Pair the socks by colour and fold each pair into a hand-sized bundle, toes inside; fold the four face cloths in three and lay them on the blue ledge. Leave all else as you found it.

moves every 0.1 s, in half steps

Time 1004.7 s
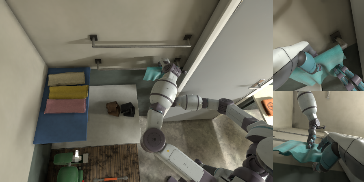C561 R585775436457453577523412459059t521518653i530599655m506597654e713801389 L570751439496598517519518403000t522454654i530433656m505434654e537712296

Ri500495500m500495500
Rt500504500i500495500m500495500
Ri500495500m500495500
Rt500504500i500494500m500495500
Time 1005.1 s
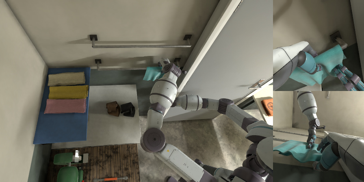C561 R585775436457453577523412459049t522522653i530593655m506590654e713801389 L570751439496598517519518403000t522454654i530433656m505434654e537712296

Rt500504500i500494500m500495500
Rt500504500i500494500m500495500
Rt500504500i500494500m500495500
Rt500504500i500494500m500495500
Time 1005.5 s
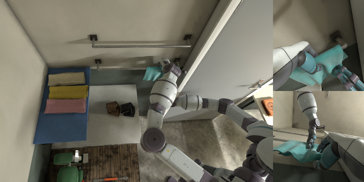C561 R585775436457453577523412459037t522527653i530585655m506584655e713801389 L570751439496598517519518403000t522454654i530433656m505434654e537712296

Rt500504500i500494500m500495500
Rt500504500i500494500m500495500
Rt500504500i500494500m500495500
Rt500504500i500494500m500495500
